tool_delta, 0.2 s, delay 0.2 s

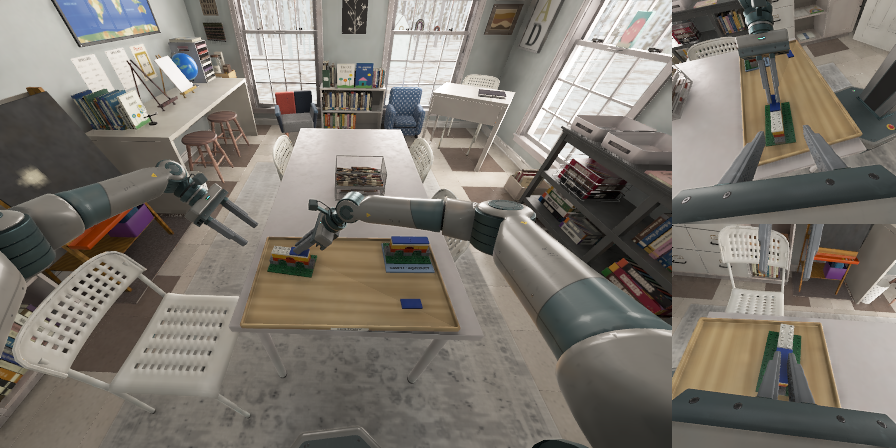R -124 609 533, -65 76 10, 15 0 99, 13. L -276 539 534, 68 72 -11, -16 0 -99, 70. Base. Camera 711, 0 68 73, 100 0 0

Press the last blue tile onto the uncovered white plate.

R494494472500500500500 L500500500 B500500500
